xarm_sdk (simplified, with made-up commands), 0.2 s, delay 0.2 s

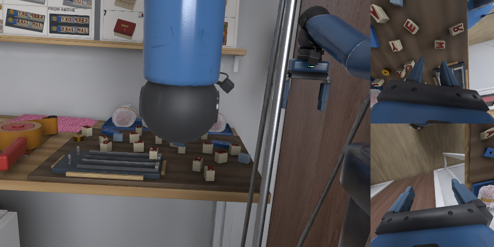R 571 -93 137, 0 0 -100, 0 100 0, 94. L 389 220 72, 0 0 -100, -91 41 0, 41. Base. Camera -300 190 288, 97 4 -25, 6 -100 6
right.set_servo_cartesian([570.9, -92.7, 136.7, -180.0, 0.0, 180.0])
right.set_gripper_position(850)
left.set_servo_cartesian([388.7, 220.5, 72.4, 180.0, 0.3, -114.1])
left.set_gripper_position(371)
base.move(0.0, 0.0, 0.0)

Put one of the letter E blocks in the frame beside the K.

right.set_servo_cartesian([571.2, -92.7, 136.6, -180.0, 0.0, 180.0])
left.set_servo_cartesian([408.8, 136.1, 69.1, 180.4, 0.1, -142.4])
base.move(0.1, -0.1, 0.0)
